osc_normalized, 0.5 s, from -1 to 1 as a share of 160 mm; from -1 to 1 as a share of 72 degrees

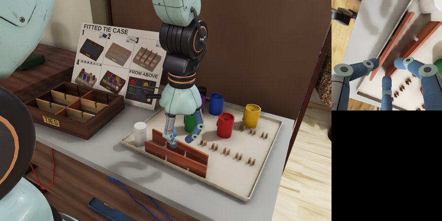R 386 -44 99, 0 0 -100, 100 -6 0, 30, tips 0 -23 147, 20 12 147, -20 12 147. Base. Camera -64 -249 488, 75 40 -53, 48 -88 1

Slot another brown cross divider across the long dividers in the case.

[0.001, 0.004, -0.299, 0.000, 0.000, 0.000, 0.58, 0.000, 0.000, 0.000, 0.000, 0.000, 0.000, 0.000, 0.000, 0.000, 0.000, 0.000, 0.000]
